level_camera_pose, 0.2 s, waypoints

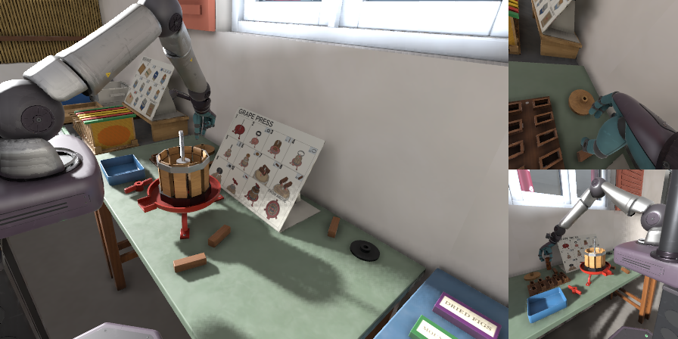R -204 434 1141, -12 99 0, 13 1 99, 46, tips 15 16 124, 23 77 125, 6 77 125, -10 41 66, -21 39 59. Base. Camera 569, 2 46 89, 100 -5 0
R449608535488599500513501599046t500500500i500500500m500500500r500500500l500500500 B500500500

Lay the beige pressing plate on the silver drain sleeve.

R448619554490600502527501596046l501500499
